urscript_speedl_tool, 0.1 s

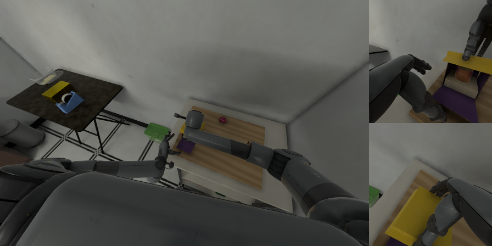R 50 634 403, -14 99 -1, 45 8 89, 96, tips 18 -25 116, 28 99 123, 6 100 123, -17 99 120. L -55 702 304, 62 62 49, 42 27 -87, 96, tips 17 13 121, 29 -106 123, 6 -107 124, -13 -40 66. Base. Camera 1599, 0 84 55, 100 0 0

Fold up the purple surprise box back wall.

speedl(in_tool([0.006, -0.009, -0.014, 0.28, 0.04, -0.06]), a=5) # right
rq_move(10) # right
set_thumb([0.000, 0.000, 0.000]) # right
set_index([0.000, 0.000, 0.000]) # right
set_middle([0.000, 0.000, 0.000]) # right
set_ring([0.000, 0.000, 0.000]) # right
speedl(in_tool([0.020, -0.022, 0.042, 0.00, 0.00, 0.00]), a=5) # left
rq_move(0) # left
set_thumb([0.000, 0.000, 0.000]) # left
set_index([0.000, 0.000, 0.000]) # left
set_middle([0.000, 0.000, 0.000]) # left
set_ring([0.000, 0.000, 0.000]) # left
set_base([0.000, 0.000, 0.00])
